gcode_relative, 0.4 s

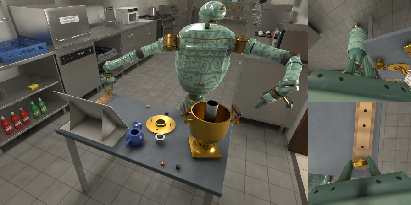R 54 -745 57, 34 -3 -94, -10 -100 0, 42. L 433 299 206, -43 -27 -86, 54 -84 -1, 21. Base. Camera 1390 -265 788, -85 -6 -52, -7 100 0

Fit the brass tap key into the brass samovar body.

T1 G91 G1 X7.4 Y6.3 Z43.1 A-0.1 B0.0 C0.0 S31.8
